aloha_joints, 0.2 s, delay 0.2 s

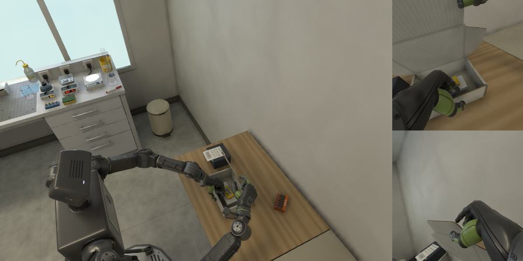R joints 48 24 -25 73 107 -39 -13, 651 -79 1130, 14 94 -32, 83 7 56, 13, tips 15 27 124, 15 66 125, 6 43 74, -10 40 66, -22 39 60. L joints 56 19 -59 85 40 -62 60, 585 -18 937, -3 -42 -91, -100 6 1, 14, tips 15 -27 125, 15 -68 126, 7 -43 75, -10 -40 66, -21 -39 60. Torso joints 461. Base. Camera 266 -598 2106, 25 66 -71, 91 -41 -5
[0.971, 0.330, -1.027, 1.489, 0.692, -1.086, 1.055, 0.14, 0.015, -0.027, 0.125, 0.015, -0.068, 0.126, 0.007, -0.043, 0.075, -0.010, -0.040, 0.066, -0.021, -0.039, 0.060, 0.840, 0.411, -0.439, 1.273, 1.875, -0.684, -0.218, 0.13, 0.015, 0.027, 0.124, 0.015, 0.066, 0.125, 0.006, 0.043, 0.074, -0.010, 0.040, 0.066, -0.022, 0.039, 0.060, 0.461, 0.000, 0.000, 0.000]

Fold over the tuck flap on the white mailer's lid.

[0.971, 0.330, -1.027, 1.489, 0.692, -1.087, 1.055, 0.03, 0.015, -0.034, 0.125, 0.016, -0.059, 0.126, 0.007, -0.043, 0.075, -0.010, -0.040, 0.066, -0.021, -0.039, 0.059, 0.842, 0.411, -0.438, 1.270, 1.876, -0.686, -0.219, 0.05, 0.015, 0.032, 0.124, 0.015, 0.060, 0.125, 0.006, 0.044, 0.074, -0.010, 0.040, 0.066, -0.021, 0.039, 0.060, 0.461, 0.000, 0.000, 0.000]
